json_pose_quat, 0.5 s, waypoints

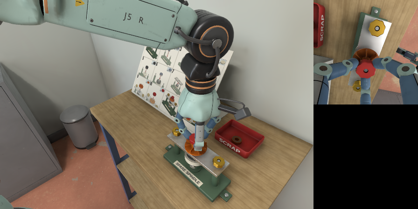R 442 -200 135, -1 1 -100, -97 26 1, 29, tips 0 -23 146, 19 11 146, -20 11 146. Base. Camera 183 -404 486, 47 65 -59, 77 -63 -9
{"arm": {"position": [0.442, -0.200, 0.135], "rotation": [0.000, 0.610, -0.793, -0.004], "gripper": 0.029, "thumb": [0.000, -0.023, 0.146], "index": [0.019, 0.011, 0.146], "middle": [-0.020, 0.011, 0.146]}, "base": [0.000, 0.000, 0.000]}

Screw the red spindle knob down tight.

{"arm": {"position": [0.441, -0.200, 0.137], "rotation": [-0.003, 0.848, -0.530, -0.003], "gripper": 0.038, "thumb": [0.000, -0.029, 0.146], "index": [0.024, 0.013, 0.146], "middle": [-0.024, 0.014, 0.147]}}
